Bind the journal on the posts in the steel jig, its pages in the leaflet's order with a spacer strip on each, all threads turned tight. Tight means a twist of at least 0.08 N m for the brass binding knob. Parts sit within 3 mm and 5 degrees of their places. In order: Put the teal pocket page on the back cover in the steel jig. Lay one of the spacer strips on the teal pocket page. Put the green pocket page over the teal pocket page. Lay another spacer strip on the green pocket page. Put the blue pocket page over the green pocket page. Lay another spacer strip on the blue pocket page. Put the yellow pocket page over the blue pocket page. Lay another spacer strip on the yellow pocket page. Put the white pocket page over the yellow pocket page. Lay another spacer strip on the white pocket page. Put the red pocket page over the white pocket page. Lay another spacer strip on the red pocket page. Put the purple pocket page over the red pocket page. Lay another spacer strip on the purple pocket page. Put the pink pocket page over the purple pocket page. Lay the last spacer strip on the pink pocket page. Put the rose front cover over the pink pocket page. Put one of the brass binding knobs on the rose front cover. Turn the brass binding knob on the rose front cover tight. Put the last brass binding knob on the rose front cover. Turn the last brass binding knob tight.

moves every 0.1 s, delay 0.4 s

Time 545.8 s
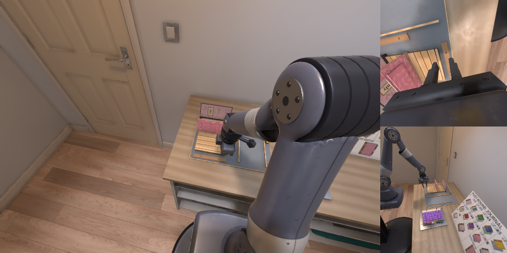C551 R537660347499599511488511401028e543533292

R494507501
hold
hold
hold
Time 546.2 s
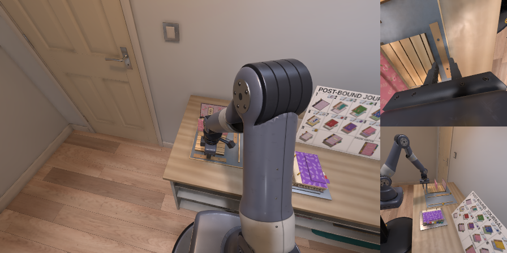C551 R524673350501600500483500401028e534543307

hold
hold
R502500499
R503500498
hold
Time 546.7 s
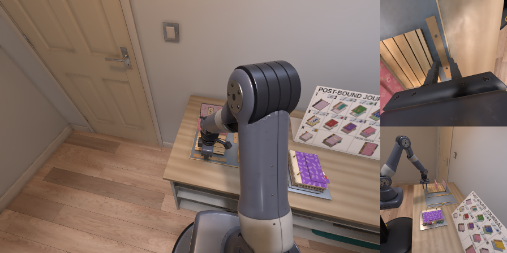C551 R523674350501600500482500402028e533543307

hold
hold
hold
hold
hold
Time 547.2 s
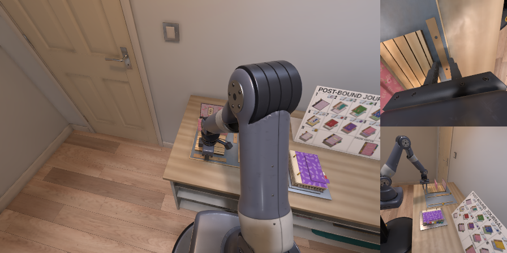C551 R523675350501600500482500402028e534543307

R502505498
R503511497
R503511498
R501507499
R501504499
hold
R501500500
R500500500500500500472
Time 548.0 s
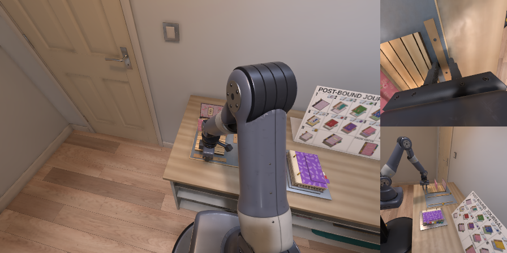C551 R524679349501600500482500402028e533545310

hold
hold
hold
hold
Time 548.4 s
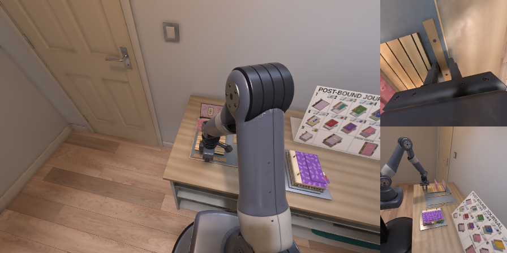C551 R524680349501600500482500402028e533546311

hold
R501486499
R503473498500499500500
R511469496500495500500
R521472495500490500500
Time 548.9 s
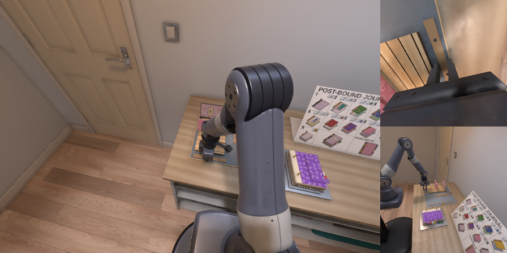C551 R524680349501600500482500402019e533546311

R528481494499486500500
R532490493499483500500
R534495493500482500500
R534495493500483499500
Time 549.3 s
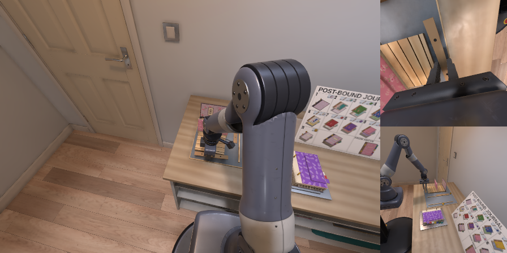C551 R526671349501600500485500401019e536540304

R534495493500483499500
R534494493500482500500
R534494492500482500500
R534495492500482499500
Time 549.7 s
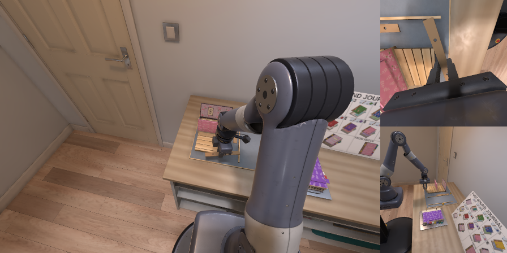C551 R541665346500600500513500401019e545536298

R534495493500482499500
R533495493500483499500
R534495493500483499500
R534495493500482500500
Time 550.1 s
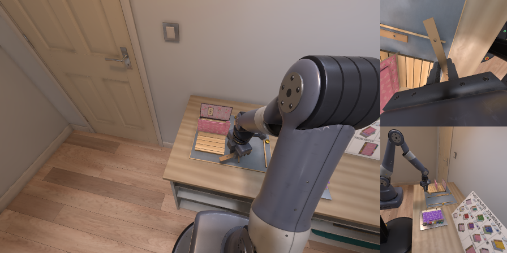C551 R556662343500600500539500408019e552534294

R533495493500483500500
R533495493499483499500
R533494493499482499500
R534495493500482499500
